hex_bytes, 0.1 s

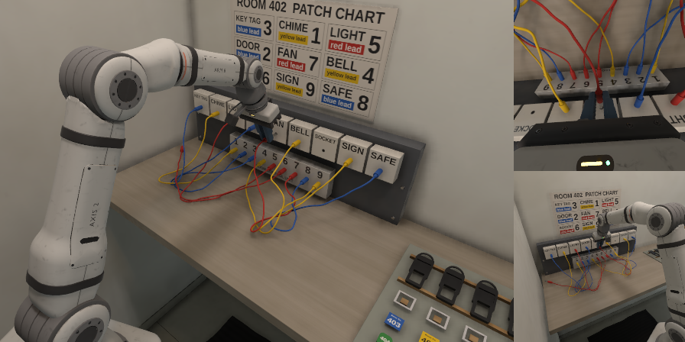R 37 433 873, 27 91 32, -78 1 62, 12. Camera 608, 1 53 85, 100 -2 0

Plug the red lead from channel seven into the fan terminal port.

7E67FA814800800800FFF
